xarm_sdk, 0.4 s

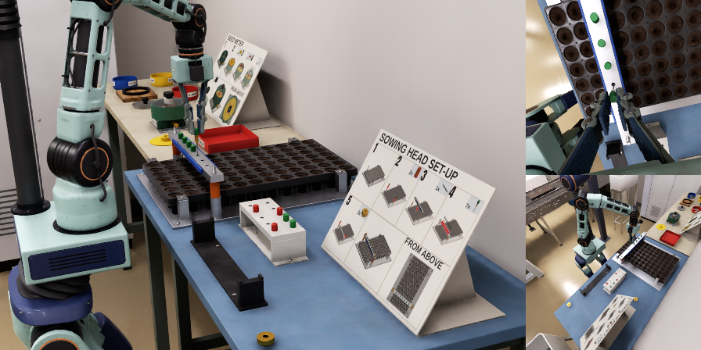R 360 267 1086, 0 0 -100, 100 1 0, 13. Base. Camera -147 -1669 1656, 31 89 -34, 94 -35 -4
arm.set_servo_cartesian([360.4, 266.6, 1085.9, -179.9, 0.2, 90.6])
arm.set_gripper_position(78)
base.move(0.0, 0.0, 0.0)

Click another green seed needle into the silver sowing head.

arm.set_servo_cartesian([360.8, 266.6, 1041.8, -180.1, 0.1, 90.7])
arm.set_gripper_position(0)
base.move(-0.1, -0.1, 0.0)
